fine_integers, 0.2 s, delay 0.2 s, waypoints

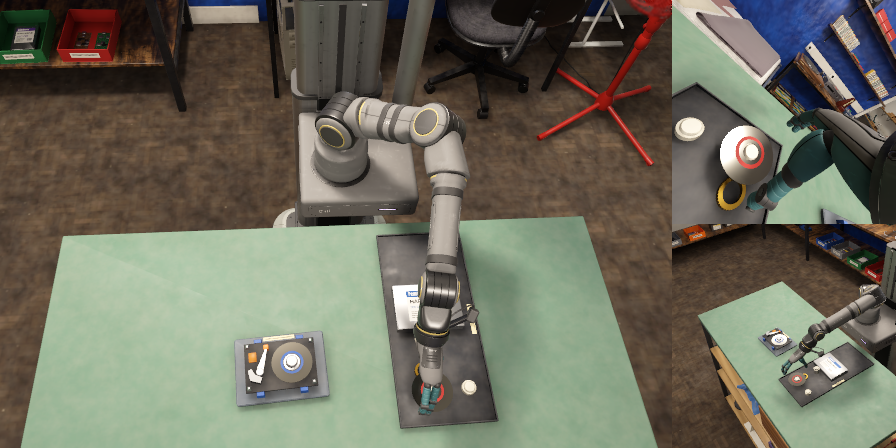R 626 137 76, 7 -1 -100, 98 -16 8, 81, tips 14 -17 100, 18 95 101, 4 96 102. Base. Camera 899 -90 1190, -50 5 -87, 5 100 3
62635,13740,7641,23486,19965,734,8060,1389,-1667,10013,1751,9534,10068,358,9640,10168,0,0,0

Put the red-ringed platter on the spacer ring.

62943,16045,6423,23989,19399,810,8060,1351,-1714,9954,1745,9475,10118,362,9561,10205,7,-41,-6
